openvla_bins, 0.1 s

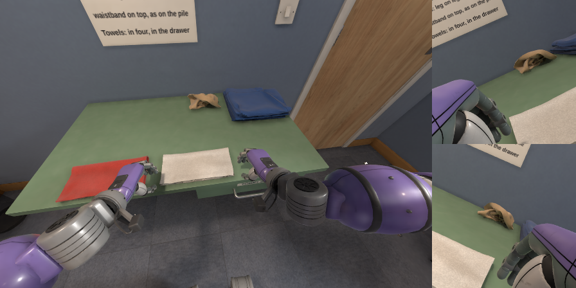R 91 80 484, -28 35 89, -14 -94 33, 33, tips 15 23 124, 21 71 126, 4 71 125, -12 71 122. L -199 111 456, 16 30 94, 14 94 -32, 32, tips 15 -23 124, 21 -70 126, 4 -70 126, -12 -71 122. Base. Head -9 49. Camera 1245, 0 -66 -75

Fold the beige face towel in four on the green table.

133 121 127 120 132 125 88 128 128 128 128 128 128 128 128 128 128 128 128 122 122 125 118 125 128 87 128 128 128 128 128 128 128 128 128 128 128 128 128 128 128 128 128
